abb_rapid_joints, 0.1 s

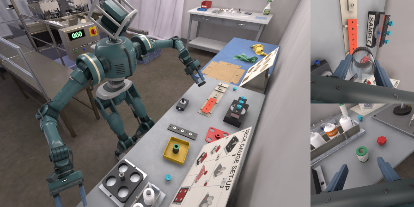R joints -6 63 14 86 -135 40 21, 505 -646 64, 76 -33 -56, -40 -92 1, 70. L joints 65 76 -62 126 -127 59 136, 506 294 172, 75 -11 -65, 64 -13 76, 51. Torso joints 381. Base. Camera 869 -592 754, -49 57 -65, 76 65 0
T_ROB_R: MoveAbsJ [-6.1,63.0,13.6,85.7,-134.9,40.3,20.9], vmax, fine, tool0;
T_ROB_R: g_MoveTo 70.1;
T_ROB_L: MoveAbsJ [64.6,76.2,-61.7,126.0,-127.3,59.4,135.6], vmax, fine, tool0;
T_ROB_L: g_MoveTo 50.7;
Set_torso [380.6];
Set_base [0.0,0.0,0.0];

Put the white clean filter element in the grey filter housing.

T_ROB_R: MoveAbsJ [0.6,62.5,7.6,80.6,-134.2,38.7,18.7], vmax, fine, tool0;
T_ROB_L: g_MoveTo 40.4;
Set_base [0.0,-0.1,0.0];
